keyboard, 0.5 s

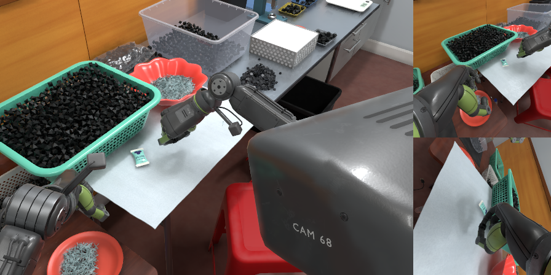R -64 683 741, -23 90 37, -84 1 -54, 3, tips 18 33 106, 18 58 108, 6 45 63, -10 43 56, -22 42 51. L -191 597 464, 40 87 28, 59 -1 -81, 23, tips 16 -20 106, 16 -73 107, 6 -43 75, -10 -40 66, -21 -39 59. Camera 725, 3 67 74, 100 -4 0

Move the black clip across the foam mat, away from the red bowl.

R> a29 f8 s101 q2 x3
